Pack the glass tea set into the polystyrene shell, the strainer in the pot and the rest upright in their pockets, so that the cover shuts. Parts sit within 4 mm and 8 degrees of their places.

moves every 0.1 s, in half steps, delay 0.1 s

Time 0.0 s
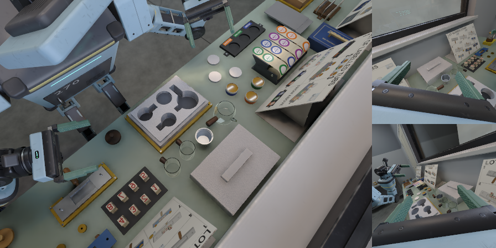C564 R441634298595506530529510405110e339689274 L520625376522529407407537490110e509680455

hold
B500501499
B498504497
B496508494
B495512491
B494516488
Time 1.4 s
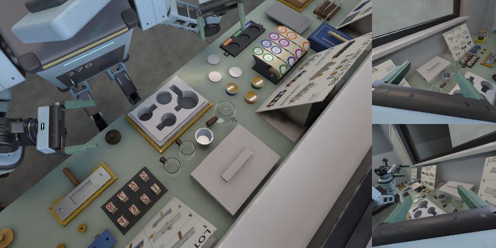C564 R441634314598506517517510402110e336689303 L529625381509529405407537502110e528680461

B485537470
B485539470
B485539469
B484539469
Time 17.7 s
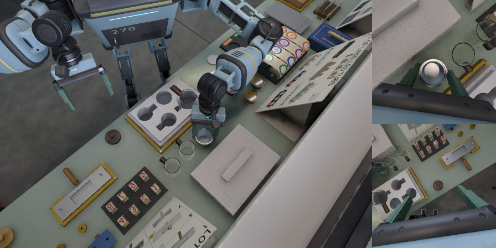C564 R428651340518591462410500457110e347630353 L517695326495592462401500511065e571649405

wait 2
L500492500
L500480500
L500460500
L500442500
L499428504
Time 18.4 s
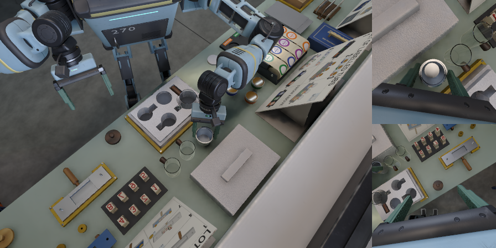C564 R428651340518591462410500457110e347630353 L517691326495592462401500511065e571648405

L495426512
L487436532
L480454555
L471472579
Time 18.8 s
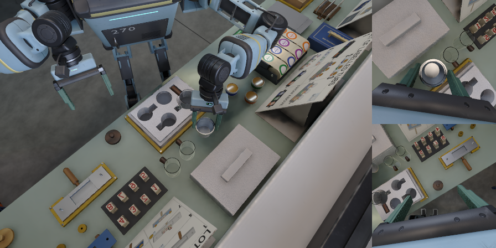C564 R428651340518591462410500457110e347630353 L515675330495592462401500511065e572641405

L463486596e519488523
L458496605
L458498605
L466500591
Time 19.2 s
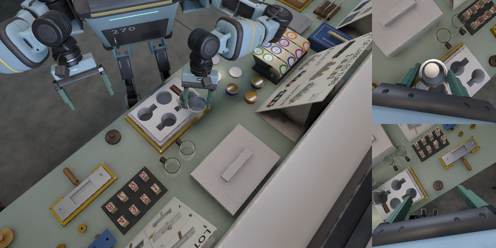C564 R428651340518591462410500457110e347630353 L508671349496592461401500511065e576639409

L475504569
L483510542
L491512522
L495508509
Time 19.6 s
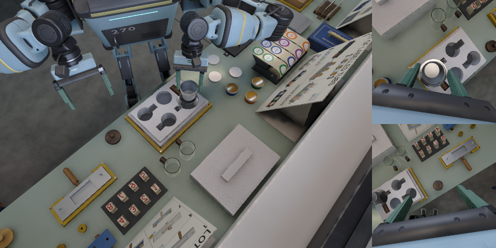C564 R428651340518591462410500457110e347630353 L502672365496592461401500511065e577639411

hold
hold
hold
L501502499
L501506499
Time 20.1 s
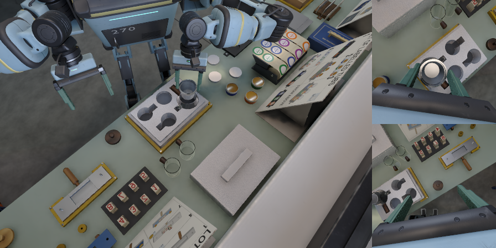C564 R428651340518591462410500457110e347630353 L502673366495592461401500511065e576640411

L501510499
L500514500
L500518500
L500522500
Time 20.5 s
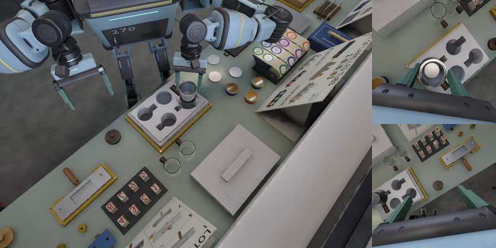C564 R428651340518591462410500457110e347630353 L502676366496592461401500511065e577641411

L500524500e502506504
L500524500
L501524501
L500526503
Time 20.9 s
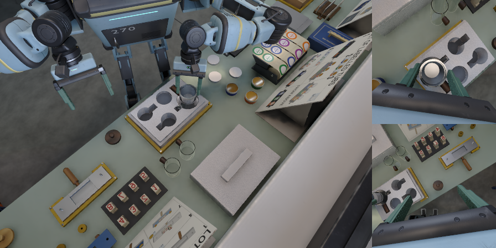C564 R428651340518591462410500457110e347630353 L502681366496592461401500511065e577643412

L500524500
L500522500
L500518500
L500512500
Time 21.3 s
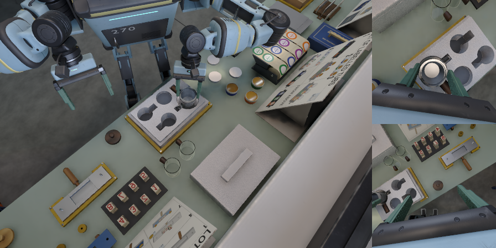C564 R428651340518591462410500457110e347630353 L502686366495592461401500511065e577646413

hold
hold
L500500500
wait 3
L500500500500500500515
hold
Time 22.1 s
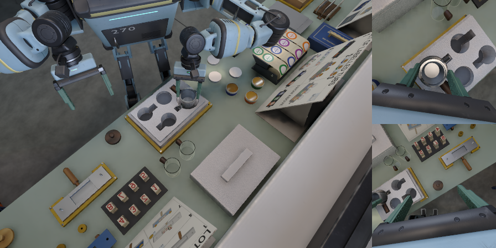C564 R428651340518591462410500457110e347630353 L502687366496592461401500511065e577647413

hold
hold
hold
hold
R495500490 L500484497
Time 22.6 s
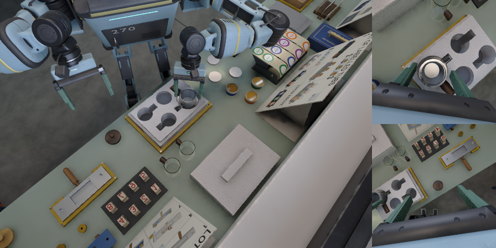C564 R428651340518591462410500457110e347630353 L502687366496592461401500511080e577647413

R486500477 L500470492500498500500
R475500456 L499472472500494500500
R466502439 L501480449500488500503
R465502432 L502488421500482500500
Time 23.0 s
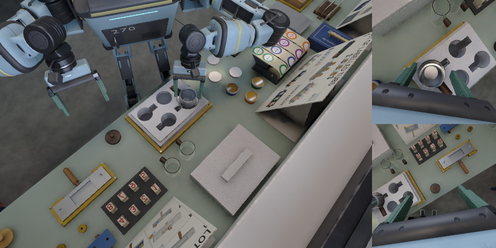C564 R425651333518591462410500457110e344631355 L502682362497592461400500508082e576645411

R465500435 L503494399500478500500
R472500450 L502496388499474499500e454490447
R485500470 L502496382496472499500e445490444
R492500488 L502494382496472499500e441492446
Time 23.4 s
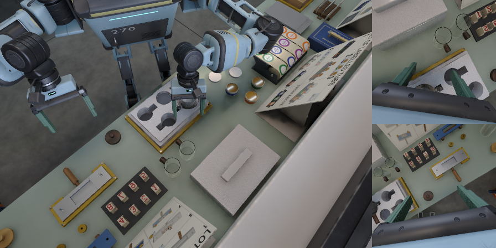C564 R418651321518591462410500457110e340633358 L502680339504592461400500490083e568643401

R498500496 L502496388497474500503e438492449
R500500500 L503500408497480500500e447492460
L503506432497486500500
L501514460497490500500
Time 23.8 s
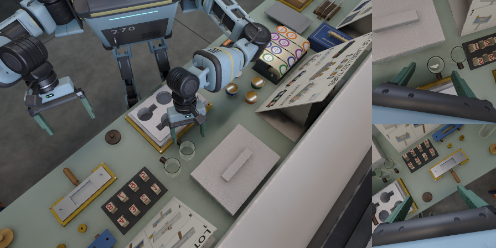C564 R417651319518591462410500457110e339633358 L502680318511592461404500473086e555642391

L501520482
L501516493
hold
hold
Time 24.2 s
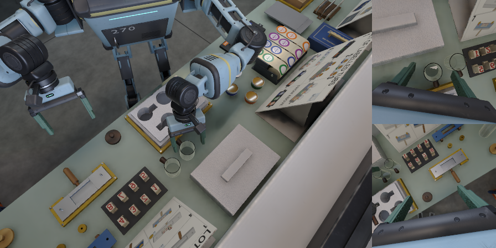C564 R417651320518591462410500457110e339633358 L502683314512591461405500470086e552643388

hold
L497514503
L495532506500500500494
L495544506
L497546503500500500494
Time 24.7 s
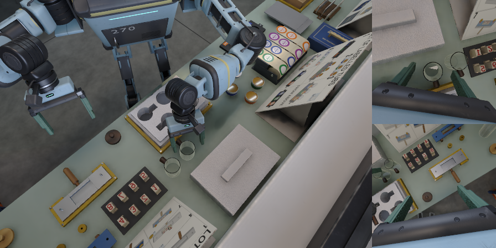C564 R417651320518591462410500457110e339633358 L502686315512591461404500470084e552645389

L497536500
L500524500
L500512500
hold
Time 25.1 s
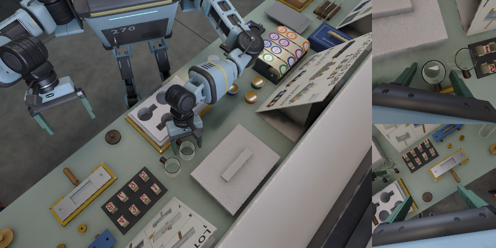C564 R417651320518591462410500457110e339633358 L501694315512591461404500470078e552649389

hold
L500500500500500500470
hold
hold
